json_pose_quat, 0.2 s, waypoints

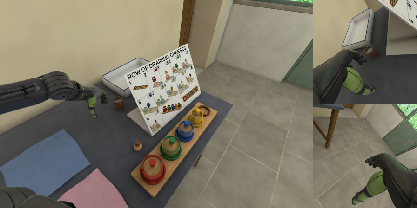R 155 -568 191, 0 0 -100, 100 0 0, 96, tips 15 -12 123, 21 106 124, 4 106 125, -13 107 122, -28 104 102. L 424 387 130, 0 -1 -100, -99 -15 0, 70, tips 15 -4 125, 24 -89 126, 7 -89 125, -10 -40 66, -22 -39 59. Base. Head 18 45. Camera 96 25 575, 67 22 -71, 31 -95 0
{"right": {"position": [0.155, -0.568, 0.191], "rotation": [0.000, -0.707, -0.707, -0.001], "gripper": 0.096, "thumb": [0.015, -0.012, 0.123], "index": [0.021, 0.106, 0.124], "middle": [0.004, 0.106, 0.125], "ring": [-0.013, 0.107, 0.122], "little": [-0.028, 0.104, 0.102]}, "left": {"position": [0.424, 0.387, 0.130], "rotation": [0.002, 0.759, -0.652, 0.002], "gripper": 0.070, "thumb": [0.015, -0.004, 0.125], "index": [0.024, -0.089, 0.126], "middle": [0.007, -0.089, 0.125], "ring": [-0.010, -0.040, 0.066], "little": [-0.022, -0.039, 0.059]}, "base": [0.000, 0.000, 0.000], "head": [0.315, 0.784]}

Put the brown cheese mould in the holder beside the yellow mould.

{"right": {"position": [0.156, -0.569, 0.190], "rotation": [0.001, -0.707, -0.707, 0.000]}, "left": {"position": [0.439, 0.403, 0.130], "rotation": [0.002, 0.711, -0.703, 0.002], "gripper": 0.069, "middle": [0.007, -0.089, 0.126], "ring": [-0.010, -0.041, 0.065], "little": [-0.021, -0.040, 0.058]}, "base": [0.000, -0.001, 0.000], "head": [0.314, 0.784]}
